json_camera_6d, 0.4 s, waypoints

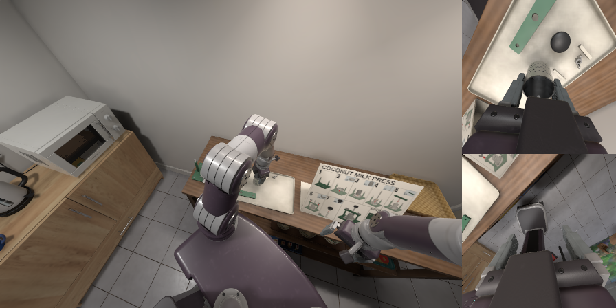R 373 311 532, 0 62 79, 68 58 -45, 94. L 160 133 882, 0 61 79, -26 -76 59, 57. Base. Head 47 52. Camera 876, 0 -61 -79
{"right": {"position": [0.373, 0.311, 0.532], "rotation": [0.732, -0.537, 0.420, 0.682, 0.577, -0.450], "gripper": 0.094}, "left": {"position": [0.160, 0.133, 0.882], "rotation": [-0.965, 0.207, -0.162, -0.263, -0.761, 0.593], "gripper": 0.057}, "base": [0.000, 0.000, 0.000], "head": [0.821, 0.909]}

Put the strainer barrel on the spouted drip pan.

{"right": {"position": [0.372, 0.311, 0.533], "rotation": [0.732, -0.539, 0.418, 0.682, 0.576, -0.450], "gripper": 0.094}, "left": {"position": [0.045, 0.030, 0.908], "rotation": [-0.964, 0.208, -0.164, -0.265, -0.761, 0.592], "gripper": 0.047}, "base": [0.000, 0.000, 0.000], "head": [0.820, 0.909]}
